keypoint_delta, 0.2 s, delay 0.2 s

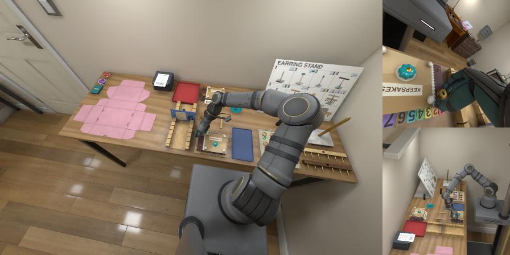R 60 666 348, 0 100 0, -76 0 -65, 28, tips 13 19 104, 18 60 105, 3 59 105. Base. Head 9 60. Camera 708, 0 86 50, 100 0 0

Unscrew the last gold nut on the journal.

R500500500493500493508500505t500505500i500495500m501495500 B500500500
